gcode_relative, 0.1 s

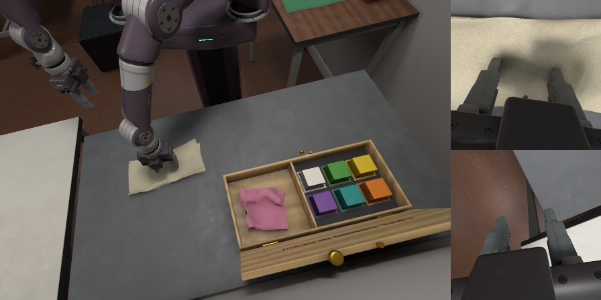R 312 -309 952, 0 0 -100, 100 5 0, 44. L 465 -60 796, 0 0 -100, 29 -96 0, 59. Base. Camera 732 252 1475, -45 -15 -88, -13 99 -10

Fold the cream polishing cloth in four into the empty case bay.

T2 G91 G1 X-0.1 Y-0.1 Z1.5 A0.4 B-0.3 C1.8 S48.6
